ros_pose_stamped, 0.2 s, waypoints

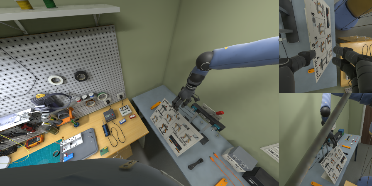R 609 -132 380, -14 6 -99, -64 75 14, 41, tips 0 -36 176, 15 28 177, -15 28 177. Base. Camera 133 20 958, 65 22 -73, 32 -95 0
pose: {position: {x: 0.6088, y: -0.1318, z: 0.3803}, orientation: {x: 0.348, y: -0.935, z: -0.053, w: 0.055}}
gripper: {position: 0.0413}
thumb: {thumb_x: 0.0000, thumb_y: -0.0358, thumb_z: 0.1760}
index: {index_x: 0.0152, index_y: 0.0282, index_z: 0.1774}
middle: {middle_x: -0.0152, middle_y: 0.0279, middle_z: 0.1774}
base: {forward: 0.0000, left: 0.0000, turn_left: 0.000}

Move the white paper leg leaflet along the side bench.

pose: {position: {x: 0.6136, y: -0.1619, z: 0.3448}, orientation: {x: 0.381, y: -0.922, z: -0.060, w: 0.040}}
gripper: {position: 0.0314}
thumb: {thumb_x: 0.0000, thumb_y: -0.0248, thumb_z: 0.1740}
index: {index_x: 0.0152, index_y: 0.0232, index_z: 0.1764}
middle: {middle_x: -0.0152, middle_y: 0.0229, middle_z: 0.1764}
base: {forward: 0.0001, left: 0.0000, turn_left: 0.000}
